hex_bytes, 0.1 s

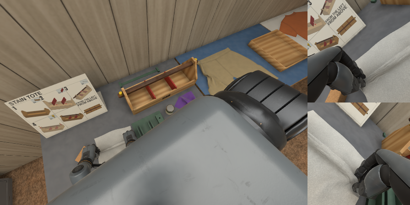R -150 829 135, 4 100 3, -43 0 90, 0, tips 15 36 123, 24 56 124, 6 48 123, -13 40 66. L -335 798 56, -2 100 1, 39 1 -92, 0, tips 17 -38 123, 24 -51 125, 6 -47 123, -14 -43 57. Base. Head -36 64. Camera 847, 0 90 44, 100 0 0

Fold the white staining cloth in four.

7FA8067A0800800800FFF80D83E7CF7F97DE7EE8007E57EA8008017EB800800800800800800FFF800800800800800800800800800800800800800800800800800
